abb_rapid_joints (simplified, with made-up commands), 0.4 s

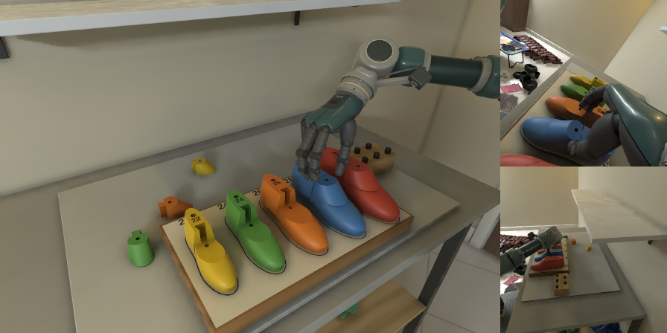R joints 91 75 -86 109 138 -69 -52, 415 -180 926, -16 27 -95, 16 96 24, 58, tips 14 10 125, 24 82 126, 6 83 126, -10 41 60, -21 40 54. Torso joints 558. Base. Camera 167 221 1226, 63 -56 -54, -67 -74 -1
MoveAbsJ [90.7,75.4,-86.2,108.9,137.7,-68.6,-51.7], v10, fine, tool0;
g_MoveTo 57.8;
Set_thumb [14.4,9.7,124.7];
Set_index [23.7,82.4,125.8];
Set_middle [6.1,82.6,125.7];
Set_ring [-9.9,40.7,60.3];
Set_little [-21.4,39.9,54.3];
Set_torso [557.8];
Set_base [0.0,0.0,0.0];

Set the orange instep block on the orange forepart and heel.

MoveAbsJ [97.0,72.8,-89.7,115.0,122.1,-54.2,-27.7], v150, fine, tool0;
g_MoveTo 61.3;
Set_thumb [15.4,8.8,124.7];
Set_index [23.7,84.6,125.8];
Set_middle [6.1,84.6,125.6];
Set_ring [-9.9,40.5,63.6];
Set_little [-21.5,39.9,57.0];
Set_torso [558.6];
Set_base [-0.1,0.0,0.0];
